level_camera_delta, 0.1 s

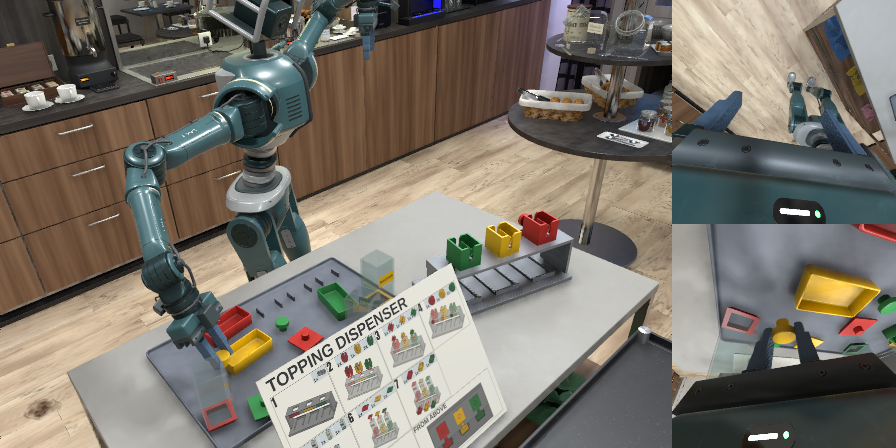R -272 750 791, 40 91 -13, 28 1 96, 29. L 84 401 1797, 0 100 0, -18 0 -98, 110. Base. Camera 831, -3 50 86, 100 6 0

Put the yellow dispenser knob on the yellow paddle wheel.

R548477533503478513471 L500500500 B500500500
